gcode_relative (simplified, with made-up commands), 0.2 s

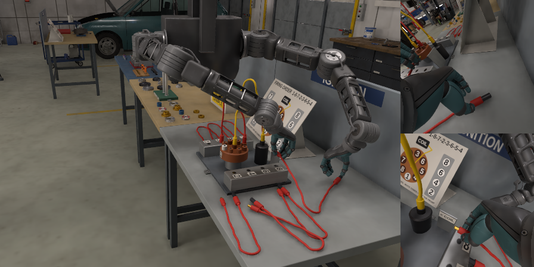R 410 223 924, -17 -3 -98, -14 99 0, 10, tips 16 33 124, 21 58 126, 4 59 125, -13 53 122. L 479 443 855, 2 21 -98, 78 61 15, 28, tips 15 -25 125, 21 -69 126, 4 -68 126, -12 -68 122. Base. Camera 1500 -335 1500, -90 20 -39, 21 98 2

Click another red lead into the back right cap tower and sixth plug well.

T1 G91 G1 X0.0 Y0.0 Z0.0 A0.0 B0.0 C0.0 S0.0
T2 G91 G1 X-2.5 Y3.8 Z-17.0 A0.2 B0.4 C-1.0 S28.0
